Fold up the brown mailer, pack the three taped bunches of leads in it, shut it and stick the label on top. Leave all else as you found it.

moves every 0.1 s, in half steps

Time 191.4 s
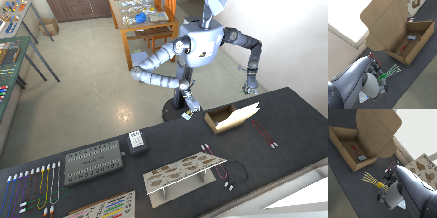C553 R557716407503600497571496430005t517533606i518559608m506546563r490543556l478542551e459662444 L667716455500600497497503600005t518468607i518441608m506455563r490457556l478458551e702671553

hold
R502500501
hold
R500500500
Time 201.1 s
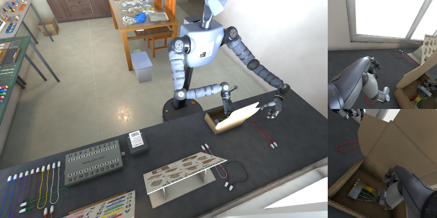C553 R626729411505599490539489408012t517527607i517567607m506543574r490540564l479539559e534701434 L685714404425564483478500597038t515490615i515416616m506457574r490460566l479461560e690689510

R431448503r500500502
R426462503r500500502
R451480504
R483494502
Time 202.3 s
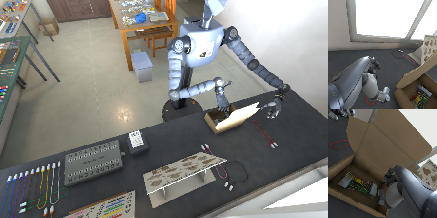C553 R612720412504599491539490408012t517527607i517567607m506543574r490540566l479539559e523699432 L685714404425564483478500597038t515490615i515416616m506457574r490460566l479461560e690689510

hold
Lt500501501i500499501m500500501
Lt501504504i501494505m499499511r500500503l500500501
Lt501512508i503486508m498486533r499499524l501502514
Lt496518507i504485507m498456547r496474550l499490538
Lt499516504i505489503m499443537r496448551l493458546
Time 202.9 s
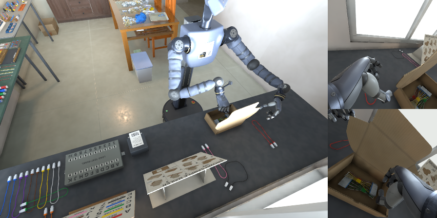C553 R612720412504599491539490408012t517527607i517567607m506543574r490540566l479539559e523699432 L685714404425564483478500597065t515502623i517402624m504443609r489458594l480463578e690689510

Lt502509501m500459517r498437528l491438528
Lt502503500i502496500m500479501l495450505
Lt501502499i501497499m500489499r501481498l499476494
Lt499501500r501494499l501490495
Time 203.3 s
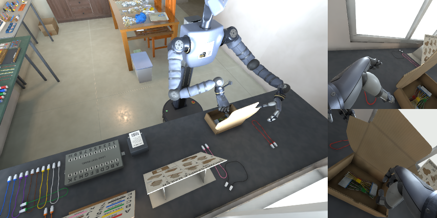C553 R612720412504599491539490408012t517527607i517567607m506543574r490540566l479539559e523699432 L685714404425564483478500597096t515511623i521395624m504398625r487396622l472402605e690689510

Li500499500m500496500l500494497
Ri500500501 Ll500497499
Rt501496505i499505508m499501504r500499502l500500501 Ll500499499
Rt501485515i500519517m498508528r500499518l501498509
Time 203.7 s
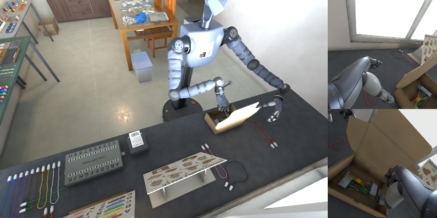C553 R612720412504599491539490408014t517527608i517568610m506544575r490540567l479539559e523699432 L685714404425564483478500597096t515512623i521394624m504394625r488393622l472397603e690689510

Rt502471517i501532515m498534547r498514543l500503531
Rt499469511i504531507m498558543r497551552l496531546 Ll500499500
Rt499477502i504518500m499553522r497564535l493562533
Rt497489499i503507499m501527505r500544512l494555513
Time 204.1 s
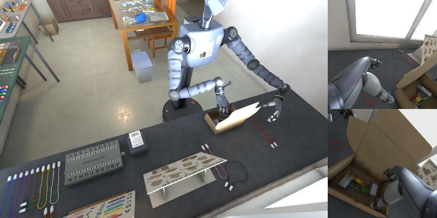C553 R612721412504599491539490408091t517493625i520604625m504595626r487583623l476568608e523699432 L685714404425564483478500597096t515512623i521394624m504394625r488393622l472395602e690689510

Rt498495499m500511499r501519499l497532497
Rr500510498l499513495
R500494500499496497500 L501500498t500490501i500505501m500506500r500506500l500504502
R499476502497482494500t500499500 L503498495t500484501i500512501m500512500r500512500l500509505
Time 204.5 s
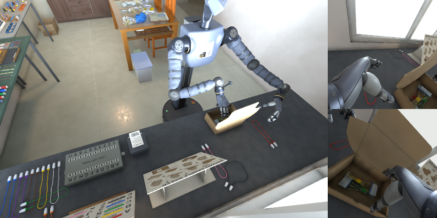C553 R612720412505599491540489409096t516489623i521605624m504606625r487606622l473602604e523699432 L685714404425564483478500597096t515509624i521396625m504395625r488395622l472396603e690689510

R496462500495470488500r500501500e455478483 L502498492t500486501i500513501m500512500
R489462496495466485500 Lt500488500i500512500m500512500r500510499l500506503
R481472493495466485500 Lt500495500i500510500m500512500r500511500l501510503
R479482492495466485500 Lt500495500i500504500m500505500r500504500l501509502
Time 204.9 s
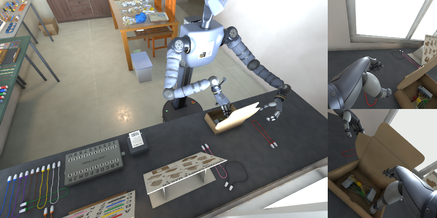C553 R611713412516598489558482421096t516488623i521605624m504606625r487607622l472603603e511695429 L685714403425564483478500597066t515493624i521412626m504412625r488410622l472407608e690688509

R478488490495466485500 Li500504500m500504500r500505500l500504501
R475494488495466485500 Lt500495500i500501500m500499500l500502500
R473496487495466485500 Lt500501500i500500499m500501500r500501500
R471498486495466485500 Lt500498500i500501500m500501500r500501500
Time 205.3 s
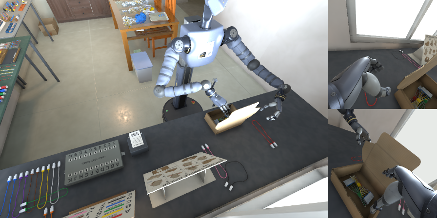C553 R606711409529595491574472439096t516488623i521605624m504606625r487607622l472603603e495689430 L686714403425564483478500597060t515489624i521415625m504414625r488414622l473414609e690688509

R471500486496466486500 Lt500501500m500502500
R471500486496466486500
R471500486495466485500
R471500486495464485500
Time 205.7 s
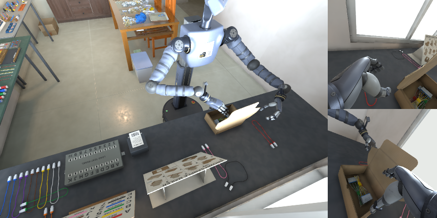C553 R601711407540592496584462460096t516488623i521605624m504606625r487607622l472603603e482680431 L686714403425564483478500597059t515490624i521416626m504416625r488415622l473414609e690688509

R471502486496466486500
R476502486495472488500
R480502486496476491500
R480504486496476491500
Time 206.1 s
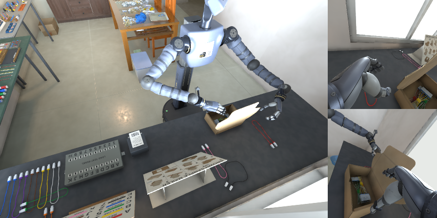C553 R596711404547588502586454480096t516488623i521605624m504606625r487607622l472603603e477669429 L685714403425564483478500597059t515490624i521416626m504416625r488415622l473414609e690688509

R478506487495472488500
R477512489495466485500t499508501i500493501m500493500r500493500l500494503
R479516488495464485500t499513501i500488501m500488500r500488500l500490505
R481524489495464485500t500514501i500489500m500488500r500489500l500490505
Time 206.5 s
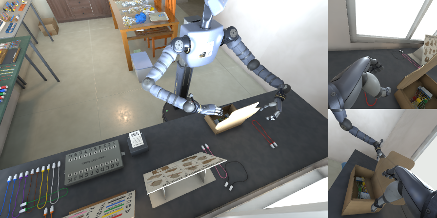C553 R591713401554583511584445502090t515494624i521597627m504600625r487600622l472596607e478678433 L685714403425564483478500597059t515490624i521416626m504416625r488415622l473414609e690688509

R483538490495464485500i500493499m500488500r500489500l500489503
R488556493495466485500i500492499m500488500r500489500l500489501
R494578494494466487500i500489500m500488500r500489500l500487500
R498580496494470490500t500502498i500489500m500488500r500489500l500495500e563536491
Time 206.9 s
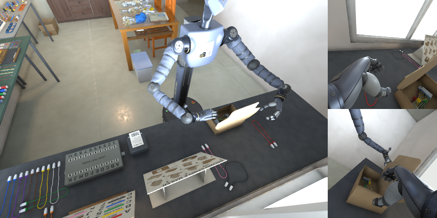C553 R588725399559578522574437524065t515504625i521585625m504584625r487586622l473581609e488689433 L685714403425564483478500597059t515490624i521416626m504416625r488415622l473414609e690688509

R500548500497484494500t500509499i500489500m500490500r500488500l500495500e537516492
Rt500511500i500495500m500495500r500495500
Rt500512500i500495500m500497500r500496500
Rt500504500i500496500m500497500
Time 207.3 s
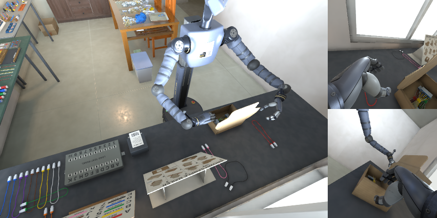C553 R588731400560576525570435530045t515515624i521575626m504575625r487576622l472576609e493691432 L686714403425564483478500597059t515490624i521416626m504416625r488415622l473414609e690688509

Ri500498500m500499500
Rt500502500i500499500m500499500 L499500497
R499512502t500502500i500501500m500501500 L494500478501500498500
R497528505t500504500i500498500m500499500 L488500458
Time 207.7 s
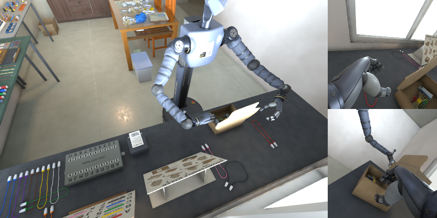C553 R588731400559577525570436530041t515517624i521573626m504573625r487575622l472576609e493691432 L685714401425564483478500597059t515490624i521416626m504416625r488415622l473414609e689688507

R497536505502500501500i500501500m500501500 L488500461
R499534502
R499532502m500501500 L499500497
R501538503m500497500
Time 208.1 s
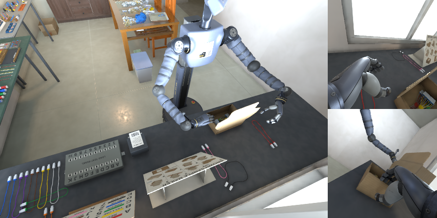C553 R588736400561575525569434530042t516520624i521576626m504578625r487575622l472576609e495693434 L683714396425565483478500597059t515490624i521416626m504416625r488415622l473414609e687687502

R502538504m500495500
R504536505i500495499m500492500
Rm500490500
Ri501492499m500488500
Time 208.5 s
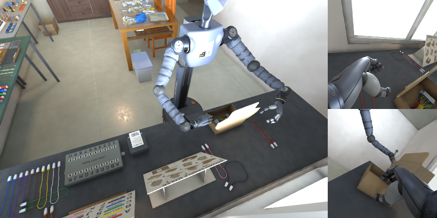C553 R587737400563574525568433529045t516520624i521579625m504581625r487575622l472576609e496694434 L683714396426565483478500597059t515490624i521416626m504416625r488415622l473414609e687687502

Ri501491499m500487500
Ri500490499m500486500
Ri500490499m500485500 L505504496
Ri500489500m500484500 L507504492
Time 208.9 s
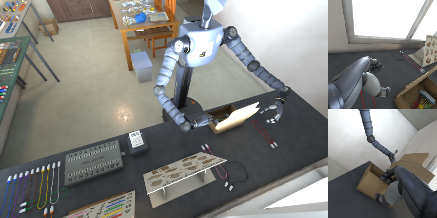C553 R588737400563573525567432529043t516520624i521577625m504579625r487575622l472576609e496694434 L684714397426565483478500597059t515490624i521416626m504416625r488415622l473414609e687687502

Rm500483500 L507504492
Ri500489499
Rm500483499
Ri500490498m501483498
Ri500490498m501482498 L500504496
L476504498
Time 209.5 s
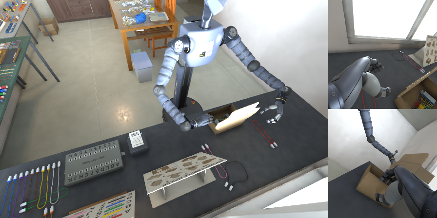C553 R588736400563573525567432530040t516520624i522574626m504577626r487575622l472576609e496694434 L684714396425564483478500597059t515490624i521416626m504416625r488415622l473414609e687687502

Ri499490498m500482497 L451504501
Rm500482497 L452504514
Rm500481497 L470504527
Rm500481496 L482506531
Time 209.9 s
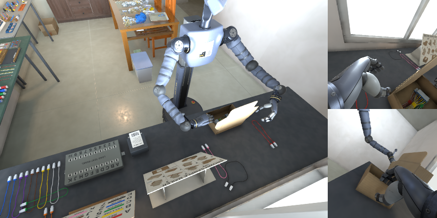C553 R588736400563573525567432530040t516520624i521574625m504576626r487575622l472576609e496694434 L675714400426565483477500597058t515489624i521416626m504416625r488415622l473414609e688691508

L480508530499500502500
Rm500481496 L473508526t501502500
Rm501481496 L469508521t501503500
Rm501480496 L464508514e505504526
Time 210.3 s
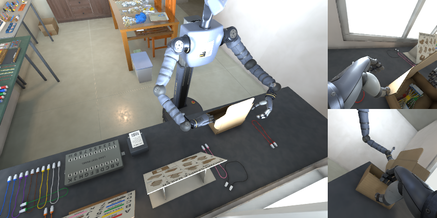C553 R588736400563573526567432530039t516520624i521573625m504575626r487575622l472576609e496694434 L670715407426564482477501597057t513488624i521416626m504416625r488415622l473414609e689693517

L462506506t503504500
L460502497t503504500
L460498488t503498500i500503500m500503500r500503500l500504500
L460496481t502488500i500511500m500512500r500512500l500513500
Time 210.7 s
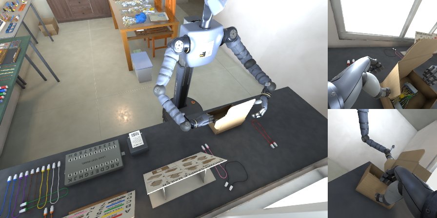C553 R588736400563573526567432530039t516520624i521573625m504575626r487575622l472576609e496694434 L661715408425564482478500597058t513490624i521417626m504416625r488416622l473415609e689694518

Ri500492499m501479495 L462498478i500512500m500512500l500513500
L469502475t501489500i500512500m500512500r500512500l500512500
L474506473t501490500i500506500m500507500r500511500l500505500
Ri499493499 L478508473t501490500i500506500m500505500r500505500l500505500
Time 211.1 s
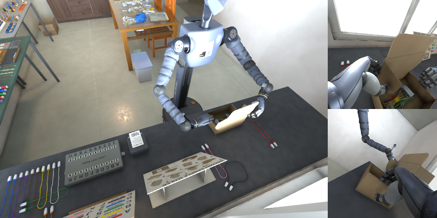C553 R588736400563573525567432530039t516520624i522573625m504575626r487575622l472576609e496694434 L654714404425564483478500597034t514480625i521430626m504431625r488431622l473430609e687695515

L480508474t501498499i500503499m500501499r500506500l500504500
L481508473t501496499i500504499l500504500
Rm500478494 L481508473t501494499i500506499m500504500r500505500l500504500
L486508480t501493499m500504500r500505500l500505500
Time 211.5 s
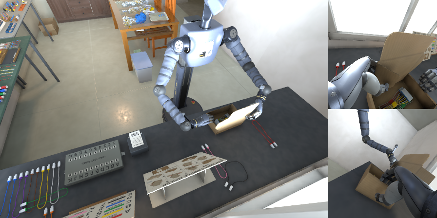C553 R588736400563573525567432530039t516520624i521573625m504575625r487575622l472576609e496694434 L650714400425564483478500597026t514476624i521436625m504433625r488437622l472435609e684696510

Lt501493499
Ri500494499 Lt501493499i500504500m500503500r500503500l500503500
Rm501478494 Lt501493499i500505499m500503500l500502500
R501504494500500500500 Lt501492498i500506498m500503499r500502500l500502500
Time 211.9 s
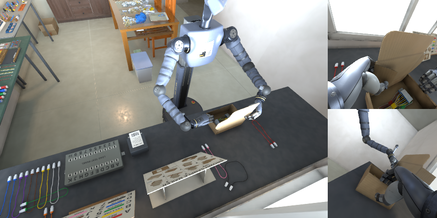C553 R588736400563573526567432530039t516520624i521573625m504575625r487575622l472576609e496694434 L649715399425564482477500597017t515471624i521439625m504438625r488441622l472439609e684696510

Rm501477494 Lt501490498i500507498m500504499r500503500l500503500
Ri500497500m501481494 Lt501490497i500507498
Ri500504501m500487495 Lt500492498m500503500
Ri500506501m500488496 Li499506499m500502500r500502500l500502500
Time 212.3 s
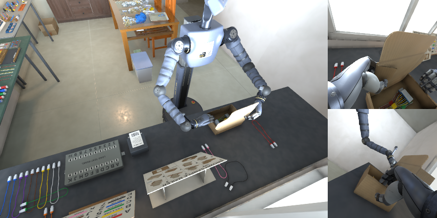C553 R589735400565572526565431530032t516520624i521568625m504566624r487575622l472576609e496695434 L649715398425564483477500597007t516465622i521443624m504442624r488444622l472442609e684696510

Rm500490496 Li499505499
Ri500503500m501491497 Lt499497500r500502500l500502500
R496524500500502507500m501493497 Lt499499500i500504499r500502500
R491544504500502516500m501494498 L502500501502498501500t499503501i500501500m500500501l500502500
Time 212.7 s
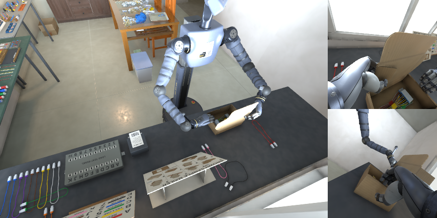C553 R589735399564572525566431530035t516520624i521573625m504568624r487575622l472576609e496695434 L649715398425564482477500597007t515465623i520444625m504443624r488446622l472444609e684696510

R490556506501502519500m500494498 Lt499499500i500504499
R493552508500500516500m500490499 L500502500t500493498i500506498m500502500
Rm500486499 Lt501486496i500509497m500503499r500503499
Ri501495500m500483500 Lt502484494i500510496m500503498
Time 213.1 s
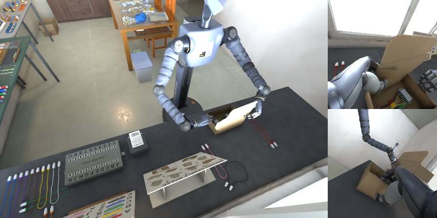C553 R587737399562575524569434529043t516520624i521578626m504578624r487575622l472576609e496694434 L649715399425564482476500597005t515465623i521444625m504444624r488447622l472446609e684696510

Ri501494500 Lt502486495i499510496m500503498r500504498
Ri501493500m501481500 Lt501485495i499512496m500504499
Ri500492499m501480499 Ll501501500
Ri500492499m501479499 L505502496t501491498i500506498m500502500r500502499l500501500
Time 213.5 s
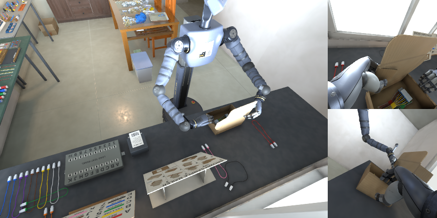C553 R587737399562574524568433529042t516520624i521577626m504578625r487575622l472576609e496694434 L649715399425564482476500597004t514464623i521445625m504446624r487448621l472446609e684696510

Ri500492499 L506502497t500499499i500500499m500499499r500500501l499500500
R503546511i500492499m501478498 L510502499t500501499i500498499m500498499r500498500l500498500
Ri500492499 L512502500t500502499i500497499m500497499r500497500l500496500
Rm501477497 L513504501t500503500i500496500m500496500r500496500l500495500
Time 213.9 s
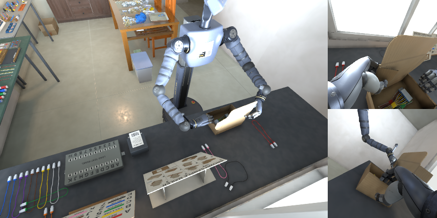C553 R587736399563574524568433529041t516520624i521575626m504577626r487575622l472576609e496695434 L650714400425564482477500597010t514468623i521442624m504443624r487445622l472445609e684696511

Ri500492499 L513506498t500506500i500492500m500492500r501494499l500490500
Rm501477496 L514506499t500516501i500482501m500480501r501479500l501483501
Ri500493498 L520504502t501521500i500478500m500485501r501482500l500482501
L525504505t501520500i500487500m500487501r500487500
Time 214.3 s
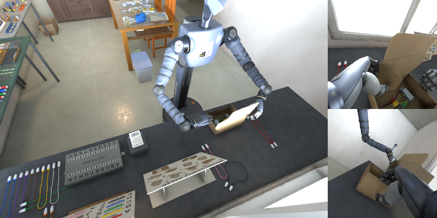C553 R587736399563574524568433529040t516520624i521574626m504576626r487575622l472576609e496695434 L653714401425564482476500597043t515483624i521424625m504426625r488428622l472427610e685695512

Rm500477496 L531506507t501514499i500496500r499492500l500490499
Ri499493499 L536506510t500501500
Rm501477496 L546504513t500494500r500496500
L559504518t500492501m500499500
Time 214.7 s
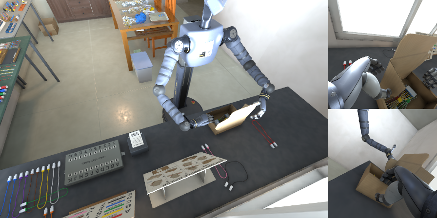C553 R587736399563574524568433529039t516520624i521573625m503576626r487575622l472576609e496695434 L660714404425564482476500597056t515492624i521420625m504421625r487420622l472418609e687694515

Ri500494499m501476495 L577504527t500494501
Rm501476495 L573506526
L542504511
Ri500494500m502476495
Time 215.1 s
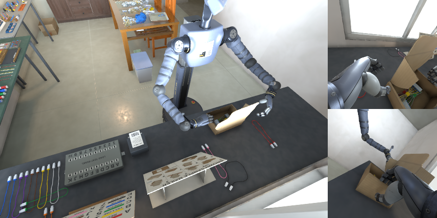C553 R587736399563574524568433529039t516520624i521573625m503575625r487575622l472576609e496695434 L673714410425564482476500597051t515486625i521420625m504420625r488419622l472418609e690693520

Ri500495500
hold
Rm501475494
hold
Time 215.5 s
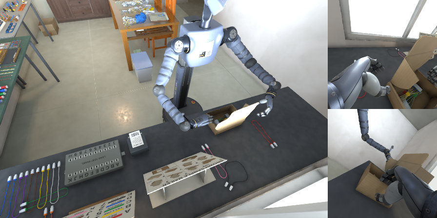C553 R587736399563574524568433529039t516520624i521573626m504576626r487575622l472576609e496694434 L672714410425564482477500597051t515486625i521420625m504420625r488419622l472418609e690693519

L501506494
hold
Rm501475493
Ri500495499
hold
Rm501475493 Lt500497500i500503500m500503500r500504500l500503500
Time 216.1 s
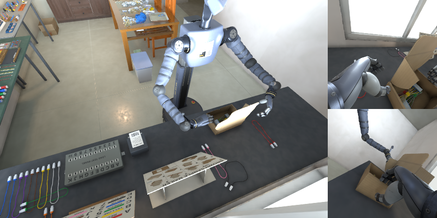C553 R587736399563574524568433529039t516520624i521573625m504575625r487575622l472576609e496694434 L672715410425564482477500597051t515486625i521420625m504420625r488419622l472418609e690693519

Ri500496500m501475493 L497510501491508495500t500495500i500505500m500505500r500505500l500505500
L492514509483518490500i500505500r500505500l500505500
L488516512477524489500i500502500m500501500r500503500
Ri499497500 L490514513474524489500t500490498i500505499m500502500
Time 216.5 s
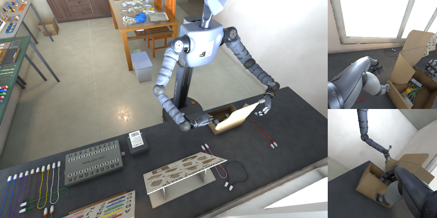C553 R587736399563574524568433529039t516520624i521573625m504575625r487575622l472576609e496694434 L671716412427566483487512598042t515481625i521425625m504425625r488425622l472423609e688695521

L488516512477524489500t500498499i500502500m500501500
L490516513477524489500t500493499i500505500m500503500
Ri500497499 L488514512477524489500t500504501i500499501m500501501
L489516515477524489500
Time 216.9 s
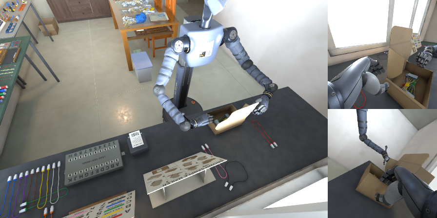C553 R587736399563574524568433530039t516520624i521573625m503575625r487575622l472576609e496694434 L668719416430570483507530595033t515476624i521429625m504427625r488425622l472423609e685698522

L490516513475524488500m500499500
Rm502475493 L488516512475524488500
Ri500498500 L488516512477526489500
L490516513477526489500
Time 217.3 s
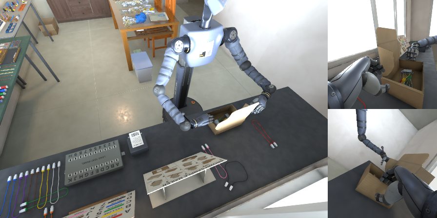C553 R588736399563574524568433529038t516520624i521573625m504575625r487575622l472576609e496694434 L665721420434573482526546585038t515480625i521427626m504426625r488425622l472423609e683701522

Ri500498500 L487514514477524489500
Ri500498500 L487514514476524490500
L489516515477524489500
L489516515477524489500
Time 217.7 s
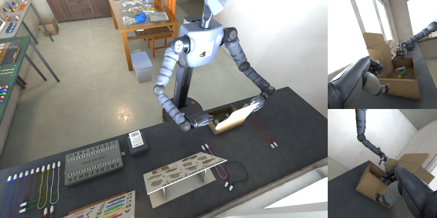C553 R588736399563574524568433529039t516520624i521573625m505575625r487575622l472576609e496694434 L663724424437575479545557569038t515480625i521427626m504426625r488425622l472423609e681703521

Rm500475494 L487516514477524489500
Ri500499500 L487516514475524488500
L487514514475524488500
L488518512477524489500
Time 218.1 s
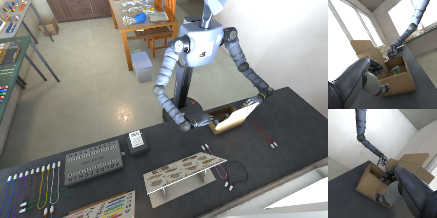C553 R587736399563574524568433529039t516520624i521573625m504575625r487575622l472576609e496694434 L660726428440576476561563548038t515480625i521427626m504426625r488425622l472423609e679704520

L483534506480522491500e494502490
L475552499483518493500
L481554496491510495500
L493546496
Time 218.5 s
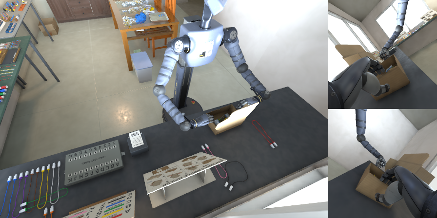C553 R587736399563574524568433530039t516520624i521573625m504575625r487575622l472576609e496694434 L655735429441576474570564531038t515480625i521427626m504426625r488425622l472423609e677705518

L500540496
L500544496m500502500
L497544494i500503499m500505500
Ri500500501m502475494 L494540494i500506499m500508500
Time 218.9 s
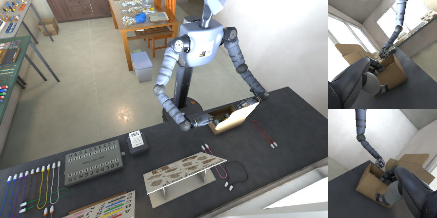C553 R587736399563574524568433530039t516520624i521573625m503575625r487575622l472576609e496694434 L656737429439574472568567530045t515480625i521420626m504419625r488425622l472423609e676705517

Li500508499m500511501
Li500510499m500513501
Li499511499m500514501
Li499512499m500515500
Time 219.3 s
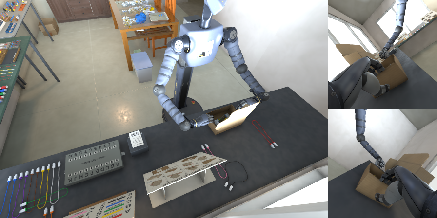C553 R587736399563574524568433529039t516520624i521574626m504575625r487575622l472576609e496694434 L656737429439574471568568529045t515480625i521421626m504419625r488425622l472423609e676706517

R495520501 Li499512499m500516500
R485478494503496515500i500500499e473470487 Li500512498m500517499
R476460481509502519500i500500499 Li500513498m500517499
R471456467515514522500m500504500 Lm499519499
